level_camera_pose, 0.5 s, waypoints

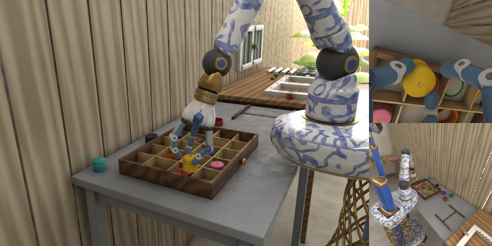R -1 344 749, -32 94 -14, -77 -17 61, 38, tips 0 -29 146, 19 11 144, -26 16 146. Base. Camera 458, -1 32 95, 100 2 0
R500586437468594486423483561038t500500500i500500500m500500500 B500500500

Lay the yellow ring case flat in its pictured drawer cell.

R473586460466593488427482566024t500506498m506492498
